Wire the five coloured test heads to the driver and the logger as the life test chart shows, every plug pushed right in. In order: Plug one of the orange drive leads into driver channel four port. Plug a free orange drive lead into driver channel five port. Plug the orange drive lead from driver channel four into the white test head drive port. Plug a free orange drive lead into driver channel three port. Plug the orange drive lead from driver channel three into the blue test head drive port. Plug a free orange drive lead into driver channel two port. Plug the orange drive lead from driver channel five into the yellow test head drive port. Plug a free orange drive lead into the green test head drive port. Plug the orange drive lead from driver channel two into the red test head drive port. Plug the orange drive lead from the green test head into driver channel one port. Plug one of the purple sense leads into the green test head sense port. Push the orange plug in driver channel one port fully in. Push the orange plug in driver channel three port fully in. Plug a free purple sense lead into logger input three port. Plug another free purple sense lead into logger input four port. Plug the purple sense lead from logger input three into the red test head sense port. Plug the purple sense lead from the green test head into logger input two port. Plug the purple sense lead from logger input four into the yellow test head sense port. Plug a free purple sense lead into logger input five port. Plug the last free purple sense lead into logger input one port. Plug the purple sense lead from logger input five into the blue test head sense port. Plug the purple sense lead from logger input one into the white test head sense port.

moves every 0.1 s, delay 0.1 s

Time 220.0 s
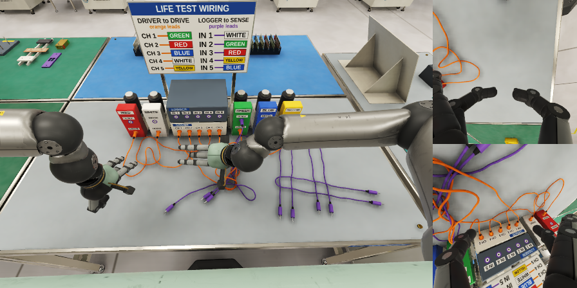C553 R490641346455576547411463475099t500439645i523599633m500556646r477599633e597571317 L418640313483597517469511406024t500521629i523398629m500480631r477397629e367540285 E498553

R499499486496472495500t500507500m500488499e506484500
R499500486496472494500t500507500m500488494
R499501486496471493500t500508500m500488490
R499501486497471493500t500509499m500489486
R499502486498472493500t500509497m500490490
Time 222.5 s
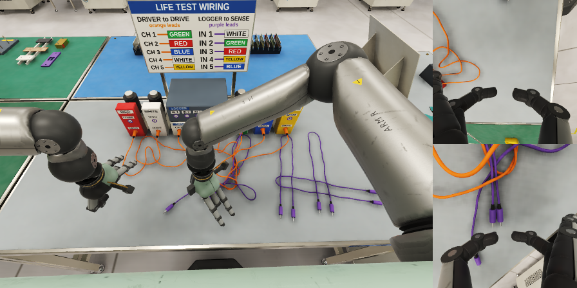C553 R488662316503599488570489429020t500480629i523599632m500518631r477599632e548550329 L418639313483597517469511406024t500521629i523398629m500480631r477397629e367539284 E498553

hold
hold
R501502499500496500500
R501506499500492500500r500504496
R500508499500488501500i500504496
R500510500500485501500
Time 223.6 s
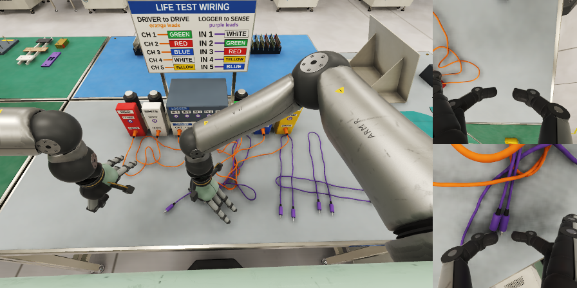C553 R488671317505599488585489448020t500480629i523600632m500518631r477600632e543554328 L418639313483597517469511406024t500521629i523398629m500480631r477397629e367539285 E498553

R503503499
R504501498500496500500
R507501496500493500500
R510500495500490500500t500498501
R512499494500486500500t500498501
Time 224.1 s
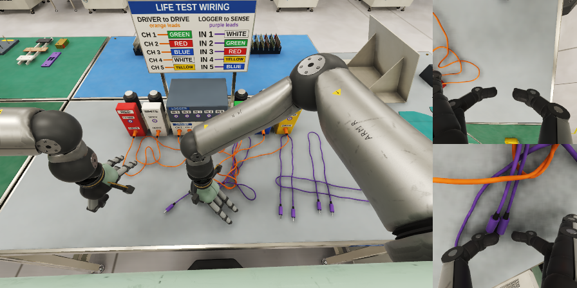C553 R489672316506599489588490454019t500481628i523600632m500518631r477600632e543554328 L418639313483597517469511406024t500521629i523398629m500480631r477397629e367539285 E498553

R513499494500483500500
R515499493500482500500
R516499494500482500500t500501500
R515500496500482500500t500501500
R513500497500485500500
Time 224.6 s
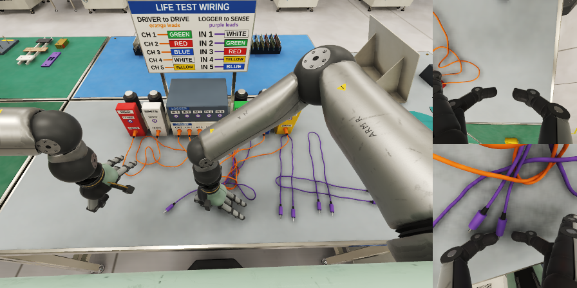C553 R496672313509599492598490483021t500480629i523600632m500518631r477600632e544551328 L418639313483597517469511406024t500521629i523398629m500480631r477397629e367539285 E498553

R511499498500488500500
R508499499500491500500e506503501
R504499499e507507501
R501498499e504505501
R499496500500502500500e501500501
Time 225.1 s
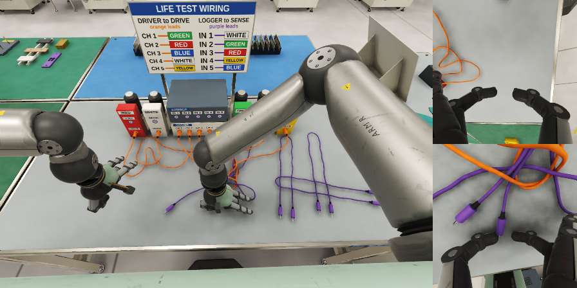C553 R501673312511599494599490503020t500480629i523600632m500518631r477600632e546551328 L418640313483597517469511406024t500521629i523398629m500480631r477397629e367540285 E498553

R498491500500503500500
R499487500500503500500t500498500m500501500
R501485503498501500500
R501484509495500500500
R501487513493500500500m500501500
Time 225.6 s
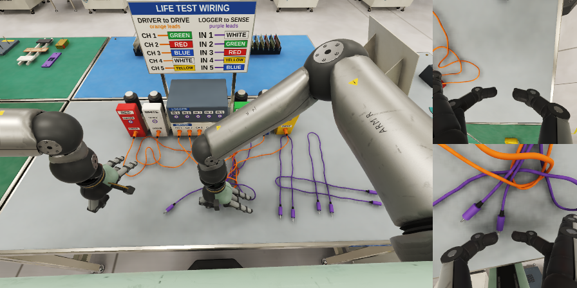C553 R500668313510599492599489500021t500479629i523600632m500519631r477600632e548548329 L418640313483597517469511406024t500521629i523398629m500480631r477397629e367539285 E498553

R502492514493499500500
R501497512494499501500
R501499510495500501500
R502500506497500500500
hold
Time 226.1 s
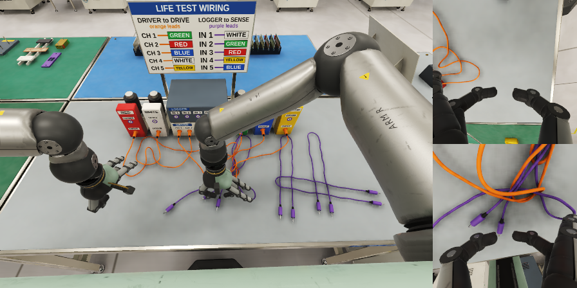C553 R500664320510598480600490502023t500479629i523600632m500519631r477600632e551546329 L418640313483597517469511406024t500521629i523398629m500480631r477397629e367539285 E498553

R501500500
hold
hold
hold
R498500500500503500500t500502499i500503497m500498499r500503497
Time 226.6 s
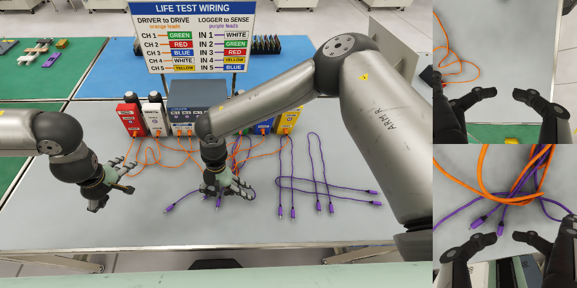C553 R500664321510597480599490502023t500479629i523600632m500519631r477600632e550546329 L418640313483597517469511406024t500521629i523398629m500480631r477397629e367539285 E498553

R496500501500508499500t500504499i500501499m500495498r500501499
R494499501500514499500t500501499i500503497m500498499r500503497
R493499502500520499500t500503499i500502498m500496498r500502498
R492499503500525498500t500499501i500504496m500502501r500504496
R491500503500529498500
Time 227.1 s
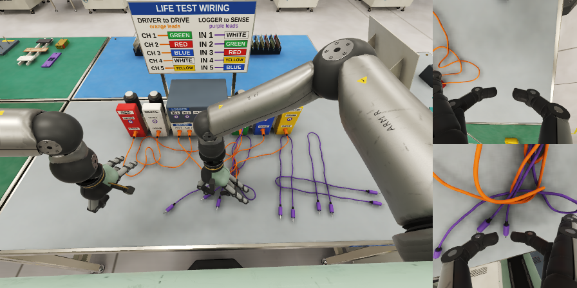C553 R498664322507597477598488482018t500481628i523598633m500516629r477598633e551549329 L418640313483597517469511406024t500521629i523398629m500480631r477397629e367539285 E498553

R491500503499529498500t500499501i500504496r500504496
R491499503499527499500m500501501
R493499502500521499500
R495499501500515499500i500506494
R496499501500509500500r500504496
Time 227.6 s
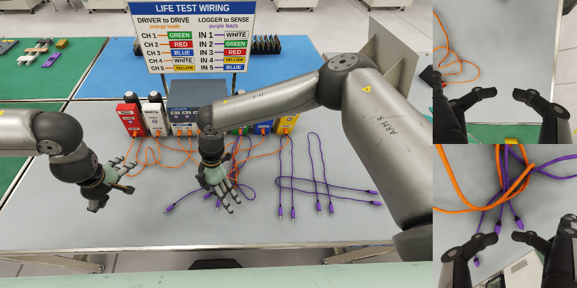C553 R492664324499597475576485437020t500480629i523598633m500518631r477598633e555555329 L418640313483597517469511406024t500521629i523398629m500480631r477397629e367539285 E498553

R497500501500504500500
R499500500500502500500i500504496
hold
R501499500r500504496
hold
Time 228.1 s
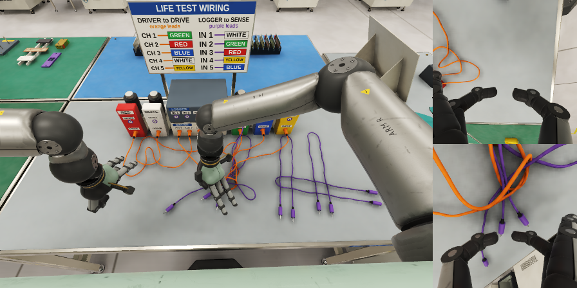C553 R490665325497597475570484430020t500480629i523599633m500518631r477598634e556556329 L418640313483597517469511406024t500521629i523398629m500480631r477397629e367539285 E498553

R501500499
R501505499i500504496
R501512499500499501500
R501515499r500504497
R501515499
R501512499i500504496
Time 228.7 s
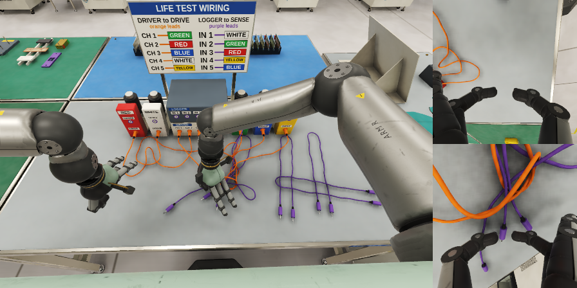C553 R491669325496597474571485431020t500480629i523598633m500518631r477597634e555559329 L418640313483597517469511406024t500521629i523398629m500480631r477397629e367539285 E498553

R501509498r500504496
hold
Rr500504497
Ri500504496r500503498
Rt500501501i500505496m500498500r500503497
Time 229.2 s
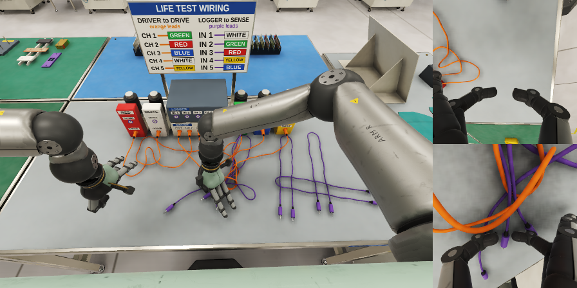C553 R490673325496597475571485431020t500481628i523598633m500518631r477600632e554562328 L418640313483597517469511406024t500521629i523398629m500480631r477397629e367540285 E498553

Rt500504501m500495500
Rm500495500
R502502498t500504501m500495500
Rt500504500m500495500
Rm500495500
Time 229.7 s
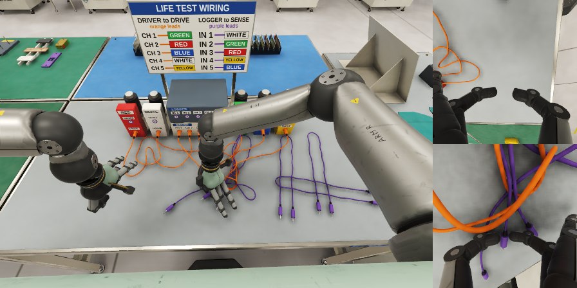C553 R490673325495597475571486431012t500484629i523601630m500513631r477599632e554562328 L418640313483597517469511406024t500521629i523398629m500480631r477397629e367540285 E498553

Rt500500499m500498499
Rt500503498i500499501m500493496r500501499
Rt500506497i500496504m500488493r500498502
Rt500507497i500493506m500487493r500495504
R502500499i500492506r500494505
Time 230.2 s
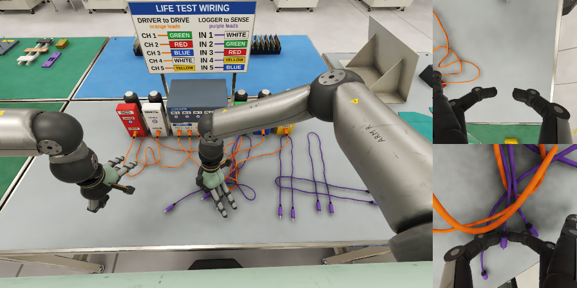C553 R490673325496597475571485431007t500485628i523600631m500510630r477598633e554562328 L418640313483597517469511406024t500521629i523398629m500480631r477397629e367539285 E498553

R502497499t500508497i500493505r500494504
R502493499i500494504r500495504
R501488499t500508496i500493504e499490501
R500484499i500493504
R501482498i500493504
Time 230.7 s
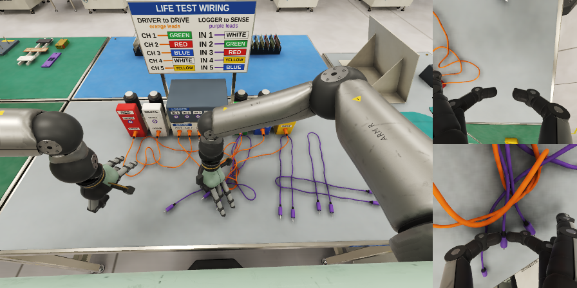C553 R491670325496597475571485431006t500486629i523590639m500509630r477589640e554560328 L418640313483597517469511406024t500521629i523398629m500480631r477397629e367540285 E498553

R501482499i500493504r500499500
R501485499
R501489500i500496502r500498501
Rr500495503
R501498499
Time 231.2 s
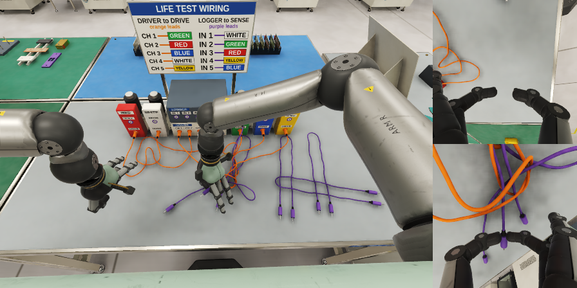C553 R490662325496597475571485431006t500486629i523581644m500509630r477588640e556555329 L418640313483597517469511406024t500521629i523398629m500480631r477397629e367540285 E498553

Ri500498501
hold
hold
hold
R494495498
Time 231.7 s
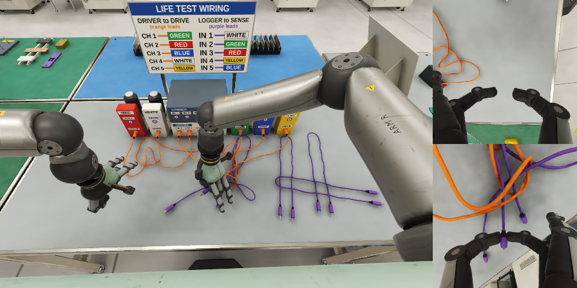C553 R491662325496597475571485431006t500486629i523579645m500509630r477583643e556554329 L418640313483597517469511406024t500521629i523398629m500480631r477397629e367540285 E498553

R487490497500501500500t500512493i500501499m500482488
R480484498499506499500t500516490m500477483
R475479499499514498500t500516489i500500499m500476482
R477479502498523498500t500515490i500499500m500477484r500499500
R483481505497530498500t500512492i500498501m500480487
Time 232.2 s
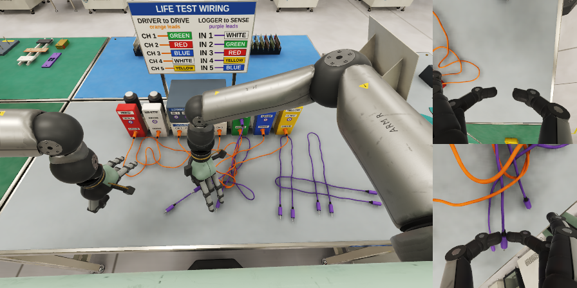C553 R482656324495596474563483424005t500486629i523579645m500509630r477583643e551553329 L418640313483597517469511406024t500521629i523398629m500480631r477397629e367540285 E498553

R488483509496533499500t500514491i500499501m500478485r500498501
R490483511496533499500t500516490m500476483r500497501
R492484514496533500500t500516489m500475481
R494485516496533500500
R497488518496533500500r500498501
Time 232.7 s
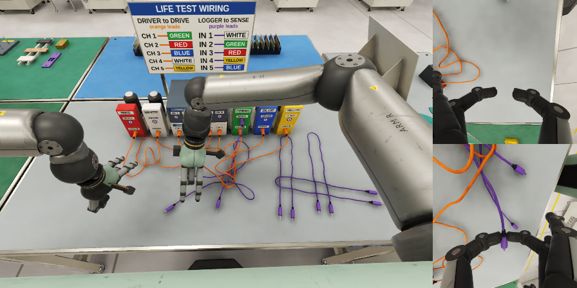C553 R474646330481595474508476403005t500486629i523577645m500509630r477579644e556556329 L418640313483597517469511406024t500521629i523398629m500480631r477397629e367540285 E498553

R499489520496533501500e517505499
R502491520497533502500
R503492521497534502500
R505494521497533502500
R505495522497533503500
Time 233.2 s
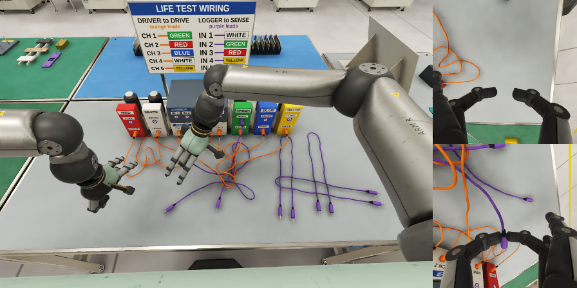C553 R473641341465593485450468419005t500486629i523577645m500509630r477578645e566560328 L418640313483597517469511406024t500521629i523398629m500480631r477397629e367540285 E498553

R505496521498533504500
R505496521498533504500
R505498522499533504500
R505500524499532503500
R506503533499525503500e501504499
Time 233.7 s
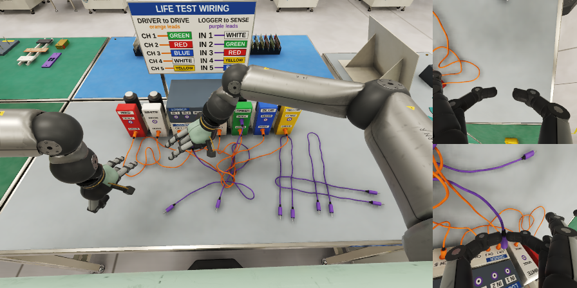C553 R475639355456590507415461466005t500486629i523577645m500509630r477578645e576566325 L418640313483597517469511406024t500521629i523398629m500480631r477397629e367540285 E498553

R507507544500517502500
R506507543501508501500t500515490m500477483
R503504534m500476482
R502501523m500477483
R501499512t500511493i500498501m500482488r500498501
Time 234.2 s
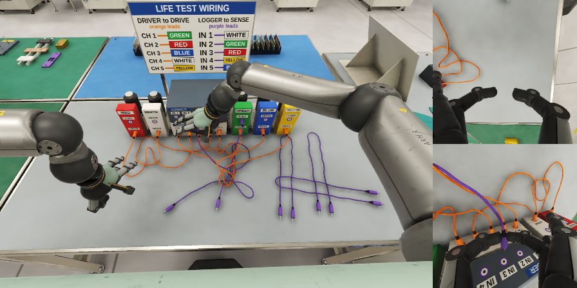C553 R477642376457588518410458491005t500486629i523577645m500509630r477578645e572567326 L418640313483597517469511406024t500521629i523398629m500480631r477397629e367540284 E498553

R501499505t500508495i500497501m500487492r500497501
Rt500508496i500499500r500498500
R501499499500501500500r500500499
Ri500502499r500502499
hold
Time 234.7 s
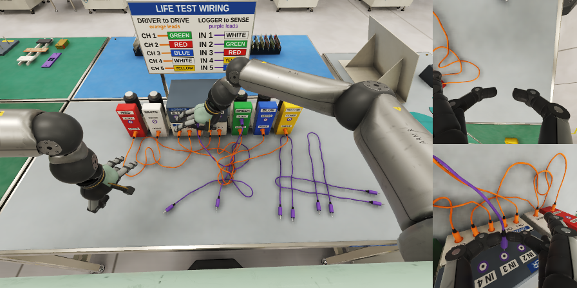C553 R477642380457588518410458491006t500486629i523575646m500509631r477575646e570567326 L418640313483597517469511406024t500521629i523398629m500480631r477397629e367540285 E498553

hold
R501499501499500500500
R501499505498500500500
R501499507498500500500
R501499508498500500500
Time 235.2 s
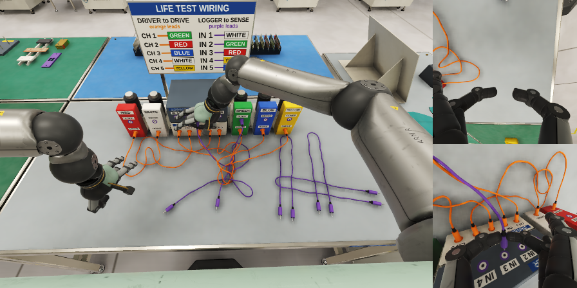C553 R477642381457589516410458492006t500486629i523576645m500509631r477577645e569567327 L418640313483597517469511406024t500521629i523398629m500480631r477397629e367540285 E498553

R502499507
R501499505
R501499505
R501498504
R501498504
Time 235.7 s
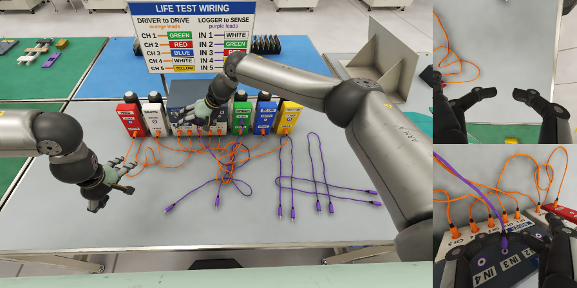C553 R477642385457589515410458493006t500486629i523577645m500509631r477577645e565566327 L418640313483597517469511406024t500521629i523398629m500480631r477397629e367540285 E498553

R501499505501499500500
R501499506501498500500
R501498508502496500500t500510494i500501500m500485490r500501500
R501498508503495499500t500511493m500483488
R501498509503496499500t500513492m500480487
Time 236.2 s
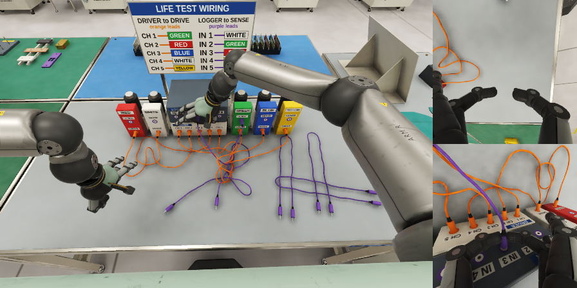C553 R477642388457589515410458488006t500486629i523577645m500509630r477578645e563565328 L418640313483597517469511406024t500521629i523398629m500480631r477397629e367540285 E498553

R501498509t500514491m500478485
R501498508501499500500t500516489m500476482
Rm500475481
Rt500517489
R501498504
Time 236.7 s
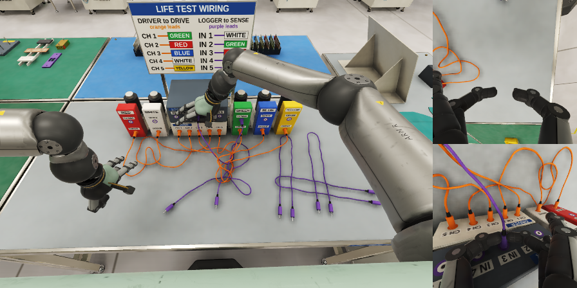C553 R477642390457589515410460484005t500486629i523578645m500509630r477578645e561564329 L418640313483597517469511406024t500521629i523398629m500480631r477397629e367540286 E498553

R501498501
R501498499
R501498497
hold
hold
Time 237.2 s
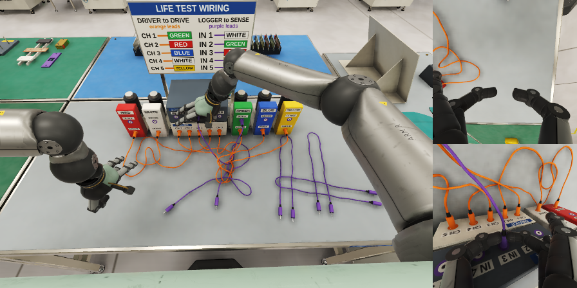C553 R477642388457589515410460484005t500486629i523578645m500509630r477578645e562565327 L418640313483597517469511406024t500521629i523398629m500480631r477397629e367540284 E498553

Rt500513492m500480487
Rt500505497m500493496
Rt500499500m500499500
Rm500501500
Rt500499500
Rt500499499m500501499
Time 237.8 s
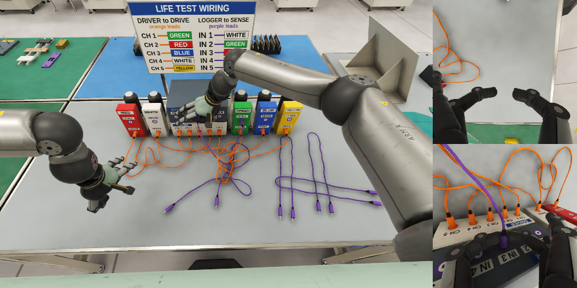C553 R477642388457589515410459484009t500484630i523578645m500511631r477578645e563564328 L418640313483597517469511406024t500521629i523398629m500480631r477397629e367540284 E498553

Rt500497499m500503499
Rt500494499i500508496m500508499r500508496
Rt500492500i500514492m500509500r500514492
Rt500496500i500516491m500506500r500519488
Rt500499500i500515490r500513491
Ri500512491r500511492
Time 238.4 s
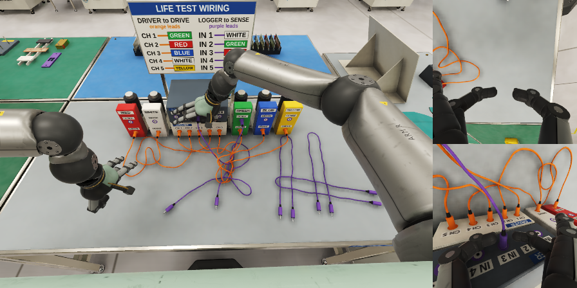C553 R477642388457589515410459484024t500478629i523592637m500519630r477593636e563564328 L418640313483597517469511406024t500521629i523398629m500480631r477397629e367540285 E498553

Rt500501500r500507495 L502499499
R503496496i500505496 L508498500500502500500
R505492491 L514496500500506500500
R508487485r500501499 L519496501500514500500
R510485479r500502498 L522497501500521500500
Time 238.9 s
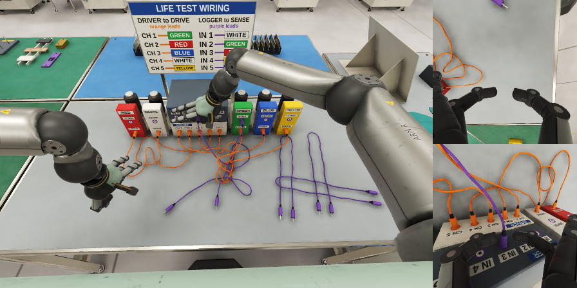C553 R479640386457589515410460484023t500479629i523602629m500520630r477601631e565564327 L422639313485597518462511408024t500521629i523398629m500480631r477397629e369539287 E498553

R511484470500498500500e525493497 L521497500500527500500e504498505
R512486463500495499500 L519498500500531500500e500499500
R514489460500489499500 L517498501500533500500e496502496
R515493462500483499500 L516498501500534499500e494504492
R519497468500479498500 L516499501500534499500
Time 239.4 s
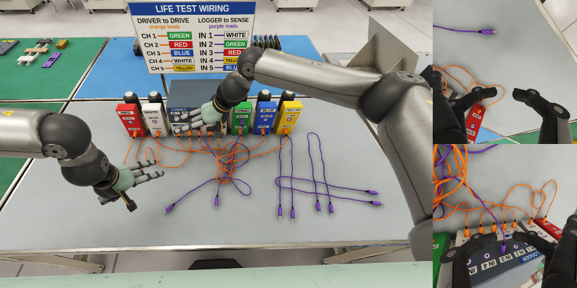C553 R485633368457589511412461473023t500479629i523602629m500520630r477601631e580561325 L432639314496597523419510442024t500521629i523398629m500480631r477397629e370539289 E498553

R522501475500477498500 L516499500500533500500
R524502480500476498500 L517499501500533500500
R526503481501475498500 L517499501500534500500
R525504482501476498500 L516499501500534500500e498500498
R526504483501476498500 L516498501500534499500e501499500
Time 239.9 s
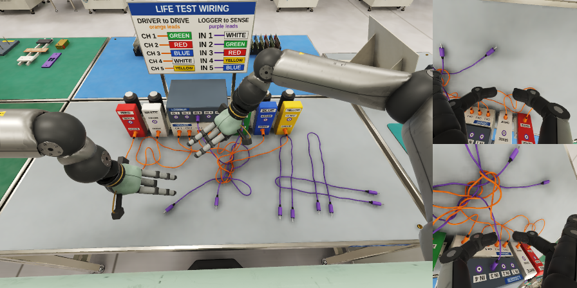C553 R497635355459591494431465436023t500479629i523602629m500520630r477601631e589558322 L441638315510597521401510503024t500521629i523398629m500480631r477397629e367541286 E498553

R527504485501477498500 L516498501500533499500e503500503
R527505485502477498500 L516499501500533500500e506500508
R527506485502476499500 L517499501500534500500e508499511
R527505486502476499500 L517499501500534500500e509498512
R528505487502477499500 L516499501500534500500e512497514
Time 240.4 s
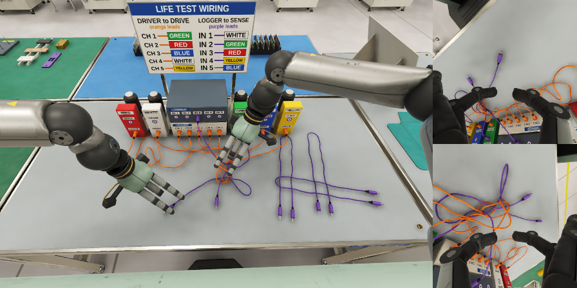C553 R512638347468593481466470411023t500479629i523602629m500520630r477601631e594554320 L450638316521597510422510562024t500521629i523398629m500480631r477397629e369540289 E498553

R528505487502476499500 L516499501500534500500e513496516
R528505487502476499500e503484499 L516499501500533499500e516496517
R528506487502477499500e503482498 L516500501500533500500e520495520
R527506487503477500500e504488497 L516499501500534500500e521495520
R527506488503476500500 L516499501500534500500e523494520
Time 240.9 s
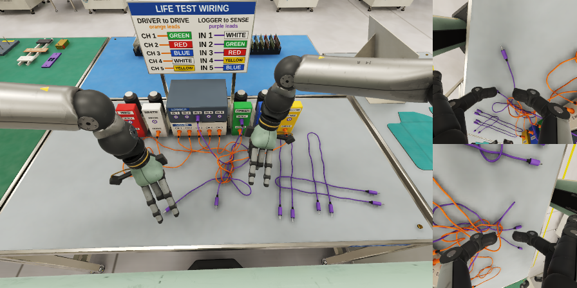C553 R528641340480594473508474404023t500479629i523602629m500520630r477601631e598548318 L459638317522597495476510596024t500521629i523398629m500480631r477397629e378538298 E498553

R528506488502476500500 L516499501500533500500e528494521
R528506488502477501500 L516499501500533500500e530494521
R528506488502477501500 L516500501500533500500e531494520
R528506488502476501500 L516501501500533500500e533493519
R527506488502476501500 L516500502500533500500
